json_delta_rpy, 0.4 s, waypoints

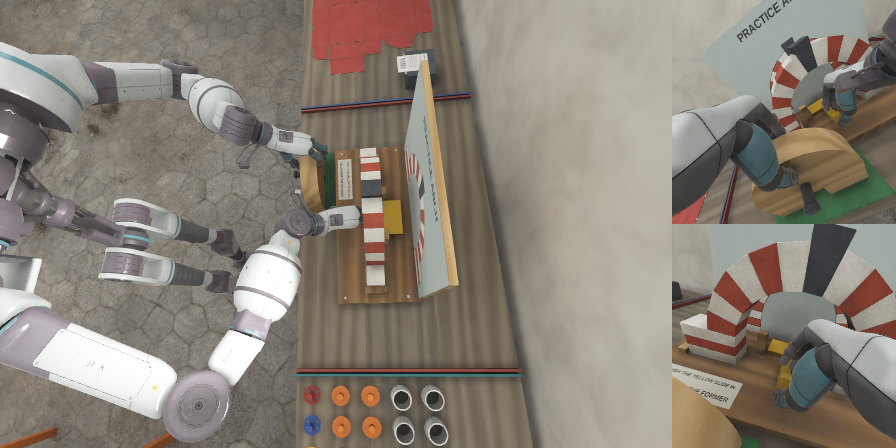R 699 57 74, 21 33 -92, 98 -7 19, 47, tips 21 24 153, 30 92 155, 6 92 154. L 576 201 175, 21 0 -98, -98 0 -21, 49, tips 22 -16 153, 30 -85 155, 6 -86 154. Base. Camera 745 -274 1024, -10 30 -95, 99 -2 -11

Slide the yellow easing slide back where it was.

{"right": {"position": {"x": -16.9, "y": -0.4, "z": -21.7}, "rotation": {"roll": 0.0, "pitch": -0.1, "yaw": 0.0}, "thumb": {"thumb_x": 0.1, "thumb_y": -0.8, "thumb_z": 0.5}, "index": {"index_x": 0.0, "index_y": 0.2, "index_z": 0.0}, "middle": {"middle_x": 0.0, "middle_y": -0.4, "middle_z": -0.1}}, "left": {"position": {"x": -0.4, "y": -0.6, "z": -6.9}, "rotation": {"roll": 0.6, "pitch": 0.9, "yaw": 0.0}, "grip": 0.29, "thumb": {"thumb_x": 3.9, "thumb_y": -43.9, "thumb_z": -11.0}, "index": {"index_x": -0.5, "index_y": 25.8, "index_z": -8.3}, "middle": {"middle_x": 0.5, "middle_y": 12.6, "middle_z": -4.3}}, "base": {"forward": 0.2, "left": 0.0, "turn_left": 0.0}}
